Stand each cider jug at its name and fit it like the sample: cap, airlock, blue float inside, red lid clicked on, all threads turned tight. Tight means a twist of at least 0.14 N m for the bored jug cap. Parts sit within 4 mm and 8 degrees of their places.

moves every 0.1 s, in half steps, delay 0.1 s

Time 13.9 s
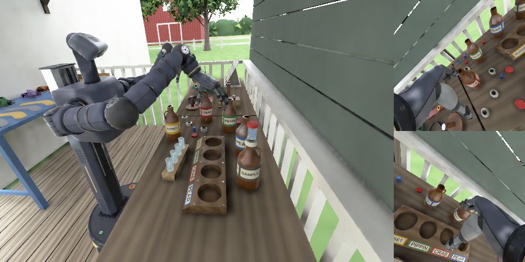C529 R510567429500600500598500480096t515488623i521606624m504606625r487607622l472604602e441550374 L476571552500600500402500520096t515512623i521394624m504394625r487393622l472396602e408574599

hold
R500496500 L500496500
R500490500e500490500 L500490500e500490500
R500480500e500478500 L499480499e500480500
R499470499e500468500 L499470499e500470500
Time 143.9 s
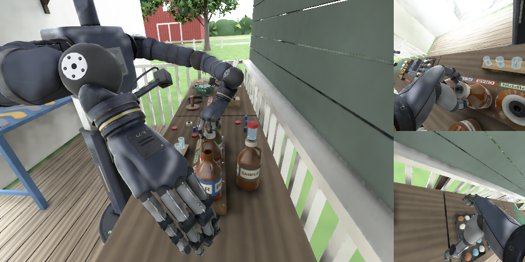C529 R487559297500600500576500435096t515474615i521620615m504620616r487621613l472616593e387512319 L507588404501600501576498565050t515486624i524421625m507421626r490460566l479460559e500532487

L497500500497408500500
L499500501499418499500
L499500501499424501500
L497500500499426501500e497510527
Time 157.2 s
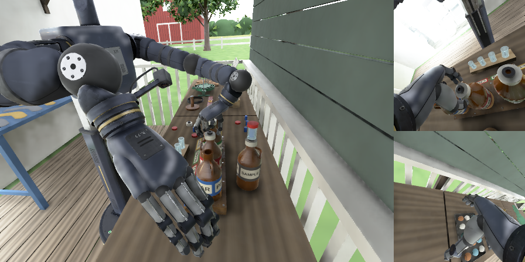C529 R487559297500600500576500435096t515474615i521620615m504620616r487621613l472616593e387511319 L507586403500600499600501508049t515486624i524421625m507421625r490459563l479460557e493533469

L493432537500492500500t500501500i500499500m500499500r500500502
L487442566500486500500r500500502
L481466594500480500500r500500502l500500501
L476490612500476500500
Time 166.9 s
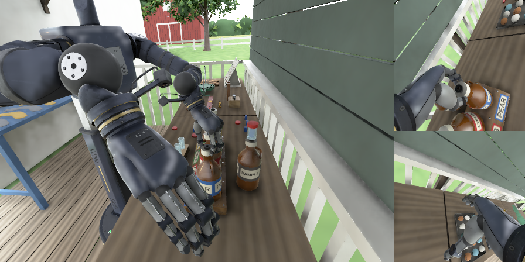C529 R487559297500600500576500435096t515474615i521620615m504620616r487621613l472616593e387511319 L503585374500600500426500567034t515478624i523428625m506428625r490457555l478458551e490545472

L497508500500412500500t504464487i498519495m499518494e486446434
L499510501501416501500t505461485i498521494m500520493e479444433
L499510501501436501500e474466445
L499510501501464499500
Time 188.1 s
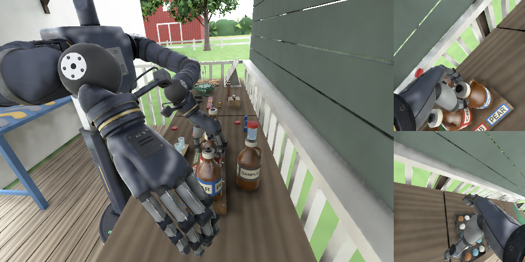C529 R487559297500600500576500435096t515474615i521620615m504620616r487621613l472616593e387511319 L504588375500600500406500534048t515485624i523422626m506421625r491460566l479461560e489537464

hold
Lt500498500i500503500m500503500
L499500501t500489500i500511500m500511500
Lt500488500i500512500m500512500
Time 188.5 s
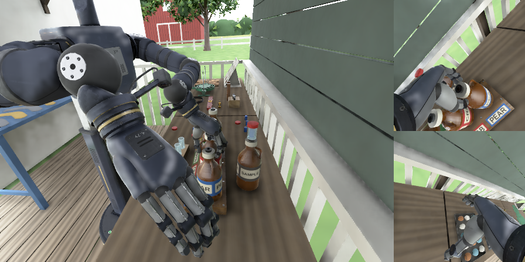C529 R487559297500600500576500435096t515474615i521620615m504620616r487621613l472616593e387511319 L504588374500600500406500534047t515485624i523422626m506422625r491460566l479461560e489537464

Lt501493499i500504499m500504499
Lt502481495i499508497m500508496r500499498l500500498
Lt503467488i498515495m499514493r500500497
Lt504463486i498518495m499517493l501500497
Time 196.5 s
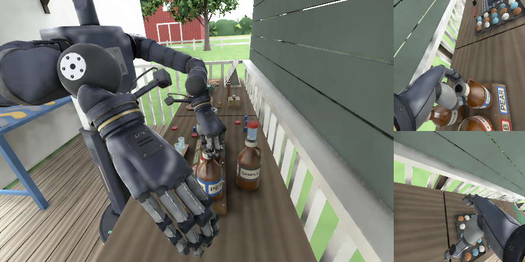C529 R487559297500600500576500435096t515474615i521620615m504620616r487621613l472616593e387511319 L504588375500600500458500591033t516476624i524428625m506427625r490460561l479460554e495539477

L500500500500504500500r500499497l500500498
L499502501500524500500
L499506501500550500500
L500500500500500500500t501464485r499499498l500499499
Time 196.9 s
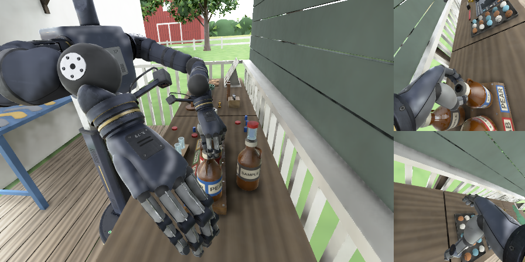C529 R487559297500600500576500435096t515474615i521620615m504620616r487621613l472616593e387511319 L504588375500600501470499595033t518476624i524427625m506428625r491459558l479460552e496538478

hold
Lt499464486m499518494r499499499
hold
Lr500499499l500499499
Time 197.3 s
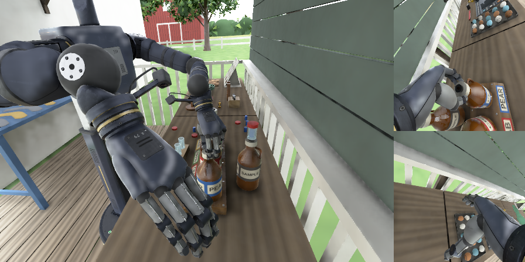C529 R487559297500600500576500435096t515474615i521620615m504620616r487621613l472616593e387511319 L504588374500600501465500594033t516476624i524428625m505428625r490458556l478459551e496538478

Lt501465487i497519495
Lt500483495i499509498m500509497l500499500
Lt501500500i501500500m501500500r500501501l500501501
Lt500502500i500498500m500499500
Lt500502500i500497500m500497500
Lt499503500i500497500m499497500
Lt499508500i500494500m500494500r500501502l501500502
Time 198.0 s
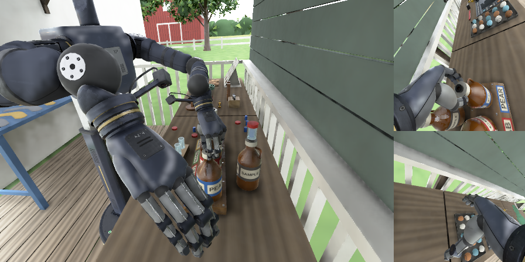C529 R487559297500600500576500435096t515474615i521620615m504620616r487621613l472616593e387511319 L504588374500600501465500594038t517479624i524425625m505426625r490459557l478459552e496538478

Lt499506500i499495500m501497500r500502503l501500503
Li499498500r500501506l500501503
Li499501500r500500504l501502505
Li500501500m500499500r500501503
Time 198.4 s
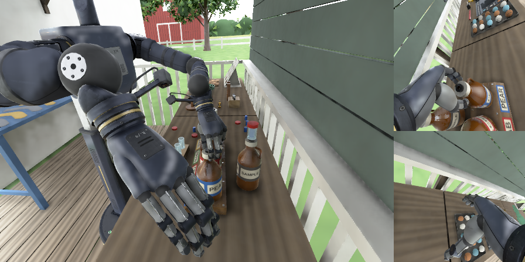C529 R487559297500600500576500435096t515474615i521620615m504620616r487621613l472616593e387511319 L504588375500600501465499594049t515485624i524420625m506421625r490460560l478460554e496538478

L500488500r500500502l501500504
L499468501r500500502l500500502
L491450508500498500500r500500502
L478438520500492500500t500499500i500501500m500501500r500500502
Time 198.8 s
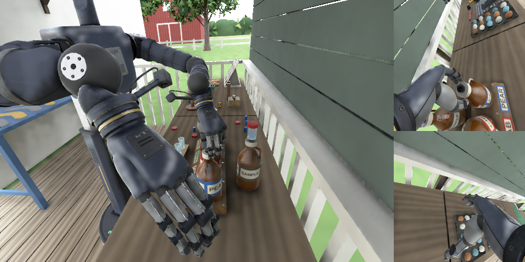C529 R487559297500600500576500435096t515474615i521620615m504620616r487621613l472616593e387511319 L504585375500600501465499594050t515486624i524421625m506420625r490460564l479461559e496537478

L453456541500484500500t500495500i500502500m500503500
L430492559500478500500t501480497i499510499m500510498r500499499l500499498
L419524569500474500500t500493500i500503500m500503500r500499500l501500500
L419542569500474500500t501481496i499511499m500510498r500499498l500500499e496536534
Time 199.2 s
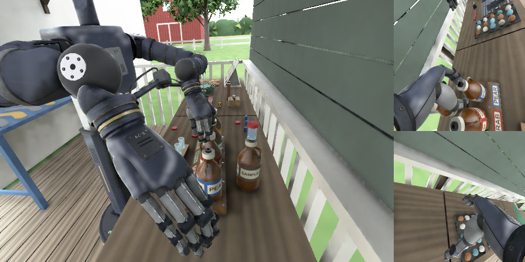C529 R487559297500600500576500435096t515474615i521620615m504620616r487621613l472616593e387511319 L494577383500600500455500589039t516479624i524424625m506424625r490460565l479461559e499535484

L421556567501476501500t499509502i500497501m500497501r500500501l500500501e490542528
L422564563501476501500l500500501e484550521
L428570561501476501500t499513502m500495501e478556517
L433574557501478501500e473560514
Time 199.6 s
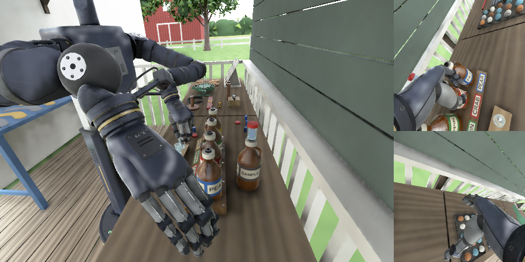C529 R487559297500600500576500435096t515474615i521620615m504620616r487621613l472616593e387511319 L477588398500600500438501579035t515476624i523427626m506426625r490460565l479461559e496545491

L440580550500482500500e470560514
L447586543500484500500e467558514
L462576532501488501500
L480560516
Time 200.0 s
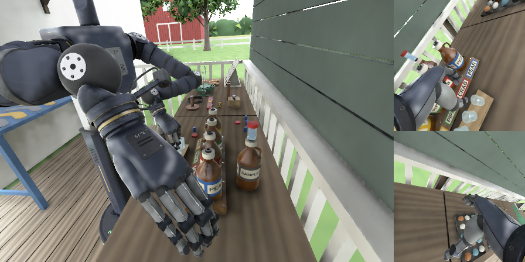C529 R487559297500600500576500435096t515474615i521620615m504620616r487621613l472616593e387511319 L463606409500600499427501569041t515481624i523425626m506425625r490460566l479461560e490558494

L493538507501498499500
L497518503
hold
L500500500
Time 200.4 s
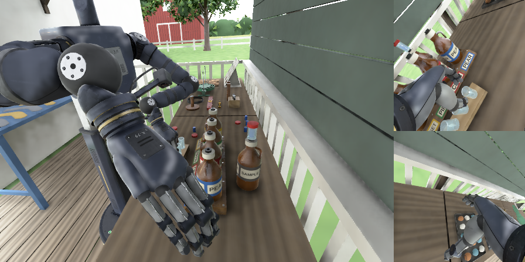C529 R487559297500600500576500435096t515474615i521620615m504620616r487621613l472616593e387511319 L461615411500600500425500566041t515481624i523425626m506425625r490460566l479461560e486563496

hold
hold
L501512501
L501526501
L500534500
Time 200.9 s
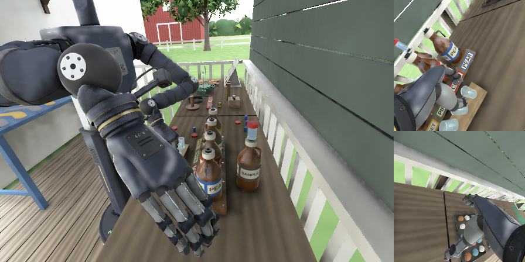C529 R487559297500600500576500435096t515474615i521620615m504620616r487621613l472616593e387511319 L461617411500600500425500566041t515481624i523425626m506425625r490460566l479461560e486564496

L500536500e494506503
L500530500499500501500
L500522500
L501512501
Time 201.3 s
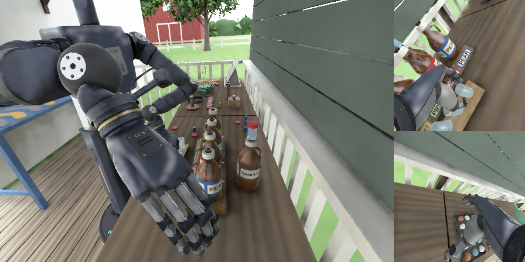C529 R487559297500600500576500435096t515474615i521620615m504620616r487621613l472616593e387511319 L461624411500600500425500566041t515481624i523425626m506425625r490460566l479461560e485565497

hold
hold
Lt500495500i500506500m500504500
Lt500487500i500513500m500512500
Lt500488500m500512500
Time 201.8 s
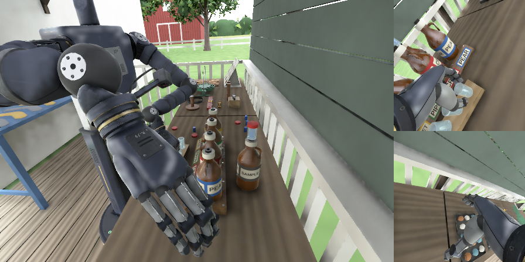C529 R487559297500600500576500435096t515474615i521620615m504620616r487621613l472616593e387511319 L461625411500600500425500566039t515481624i523426626m506426625r490460566l479461560e484566497

Lt501493499i500504499m500503499
Lt502484495i499507497m500504497r500500497l500500498
Lt503474491i498512496m500508496l501500497
Lt503475491i498514496m500511496r500500497
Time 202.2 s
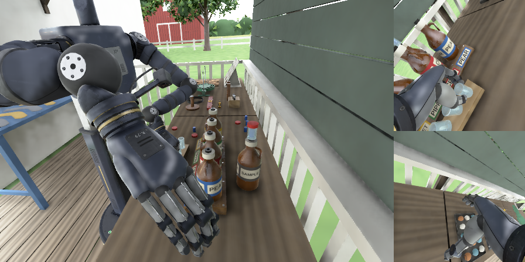C529 R487559297500600500576500435096t515474615i521620615m504620616r487621613l472616593e387511319 L461625411500600500425500566025t515473624i524433626m506432625r490460565l479461559e484566497

Lt502475491i498516495m499513495r500500497l501499497
Lr500500497
Lr500500497l500500498
Lm500512496r500500497l500500498
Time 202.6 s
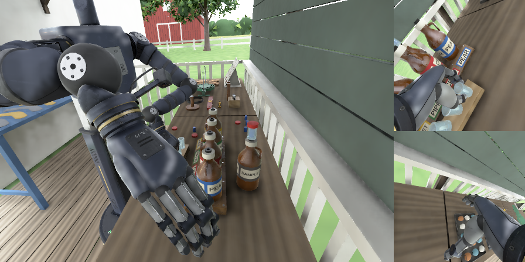C529 R487559297500600500576500435096t515474615i521620615m504620616r487621613l472616593e387511319 L461625411500600500425500566023t515471624i524433626m505433625r490460561l479460555e484566497

L500496500
L500480500r500499498l500499498
L500464500
L500452500
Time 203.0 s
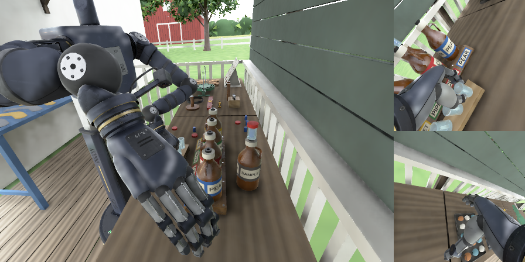C529 R487559297500600500576500435096t515474615i521620615m504620616r487621613l472616593e387511319 L461623411500600500425500566023t515472624i524433626m505433625r490460558l479460553e485565497

L500442494r499499499l500499499e516480485
L499426479500498500500e516474467
L500414462500496500500e512472448
L502410443500494500500r500499499l500499499e506470432
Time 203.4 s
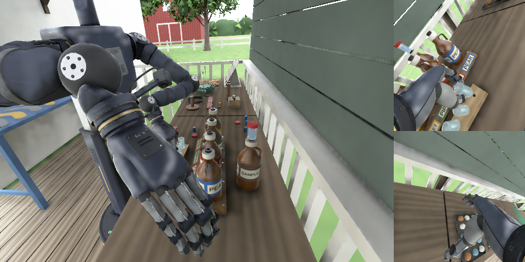C529 R487559297500600500576500435096t515474615i521620615m504620616r487621613l472616593e387511319 L461610409500600499425500566023t515472624i524433626m505433625r490458557l478459552e488561494

L506412432501494499500e499466422
L512416427501492499500e496462419
L519420423500490500500e493460422
L530424423500490500500e503436429
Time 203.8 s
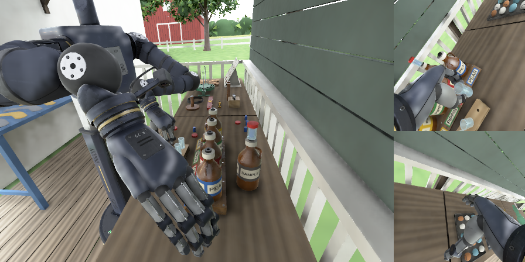C529 R487559297500600500576500435096t515474615i521620615m504620616r487621613l472616593e387511319 L462590395500600500422500562023t515472624i524433626m505433625r490458556l478458551e488554477

L543426428500490500500e520394439
L556428437500490500500e526370454
L570432446500488500500e518386472
L584440461497488500500e512416489
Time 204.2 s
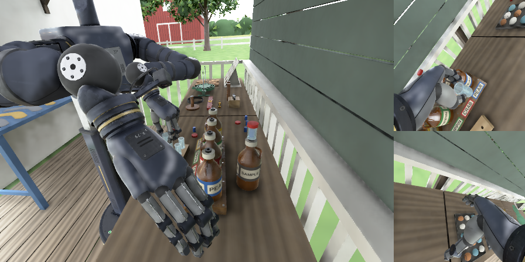C529 R487559297500600500576500435096t515474615i521620615m504620616r487621613l472616593e387511319 L471574379500600501417500556023t515472624i524433626m505433625r490458556l478458551e491533464

L594450476497488500500e511432500
L602462490500488500500e511456509
L598474500500490500500e511478515
L575496505499494499500
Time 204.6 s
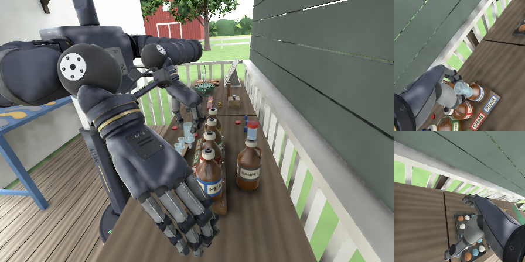C529 R487559297500600500576500435096t515474615i521620615m504620616r487621613l472616593e387511319 L492563373500600501412499548023t515472624i524433626m505433625r490458556l478458551e493518463

L549512506499496499500
L521514505
L506506503
hold
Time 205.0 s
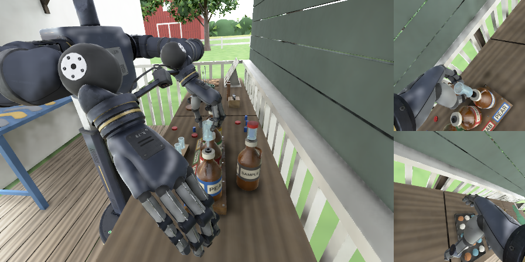C529 R487559297500600500576500435096t515474615i521620615m504620616r487621613l472616593e387512319 L504564374500600500410500544023t515472624i524433626m505433625r490458556l478458551e494518465

hold
hold
hold
L500504500
L500510500
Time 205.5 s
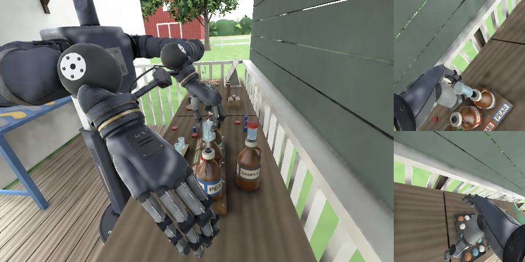C529 R487559297500600500576500435096t515474615i521620615m504620616r487621613l472616593e387512319 L504564374500600500410500544023t515472624i524433626m505433625r490458556l478458551e494518465

L500512503
L500510503
L500510500
L500510500
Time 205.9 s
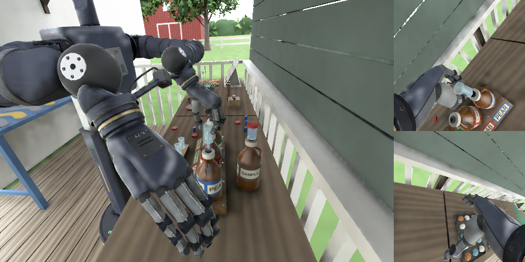C529 R487559297500600500576500435096t515474615i521620615m504620616r487621613l472616593e387512319 L504566374500600500410500544023t515472624i524433626m505433625r490458556l478458551e494519466

L499510501
L500510500
L500510500
L500510500
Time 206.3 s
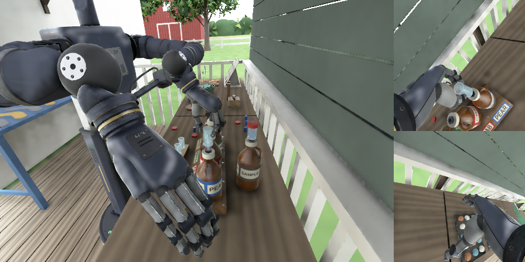C529 R487559297500600500576500435096t515474615i521620615m504620616r487621613l472616593e387512319 L504569374500600500410500544023t515472624i524433626m505433625r490458556l478458551e494521466

L500512500
L499512501
L499512501
L501510501
